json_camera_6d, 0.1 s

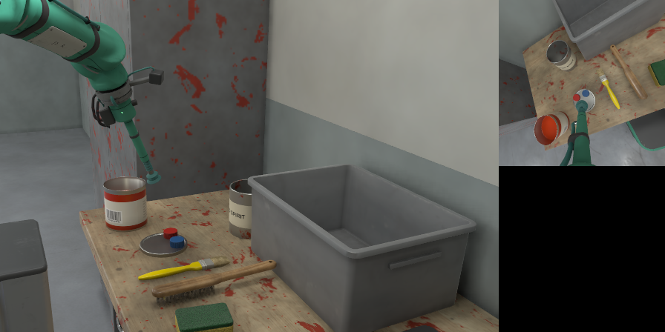R -209 30 1108, 24 79 56, 20 52 -83, 40. Camera 1468, 3 -95 -31
{"arm": {"position": [-0.209, 0.030, 1.108], "rotation": [0.950, -0.312, 0.032, 0.200, 0.523, -0.829], "gripper": 0.040}}

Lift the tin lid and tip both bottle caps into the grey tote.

{"arm": {"position": [-0.207, 0.070, 1.141], "rotation": [0.972, -0.229, 0.052, 0.171, 0.536, -0.827], "gripper": 0.040}}
